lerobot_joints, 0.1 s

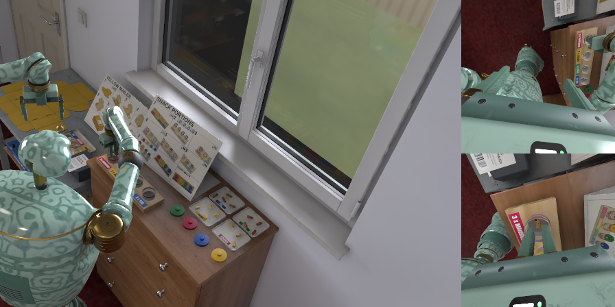R joints 104 -10 -97 39 -114 108 -48, 585 40 1012, 0 1 -100, 88 -47 0, 16. L joints 159 36 -102 96 -92 140 -133, 339 176 1331, 0 0 -100, 61 -79 0, 110. Torso joints 313. Base. Camera -742 -743 2404, 74 15 -65, 32 -93 16
{"right_j1.pos": 103.9, "right_j2.pos": -10.2, "right_j3.pos": -97.3, "right_j4.pos": 38.6, "right_j5.pos": -114.3, "right_j6.pos": 108.1, "right_j7.pos": -48.2, "right_grip.pos": 15, "left_j1.pos": 159.4, "left_j2.pos": 36.5, "left_j3.pos": -102.4, "left_j4.pos": 96.3, "left_j5.pos": -91.9, "left_j6.pos": 140.2, "left_j7.pos": -133.0, "left_grip.pos": 100, "t1.pos": 312.5, "forward.pos": 0.0, "left.pos": 0.0, "turn_left.pos": 0.0}

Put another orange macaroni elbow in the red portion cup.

{"right_j1.pos": 107.7, "right_j2.pos": -3.5, "right_j3.pos": -96.7, "right_j4.pos": 48.2, "right_j5.pos": -114.0, "right_j6.pos": 110.9, "right_j7.pos": -41.8, "right_grip.pos": 15, "left_j1.pos": 159.4, "left_j2.pos": 36.3, "left_j3.pos": -102.4, "left_j4.pos": 96.2, "left_j5.pos": -91.9, "left_j6.pos": 140.1, "left_j7.pos": -132.9, "left_grip.pos": 100, "t1.pos": 312.6, "forward.pos": 0.0, "left.pos": 0.0, "turn_left.pos": 0.0}
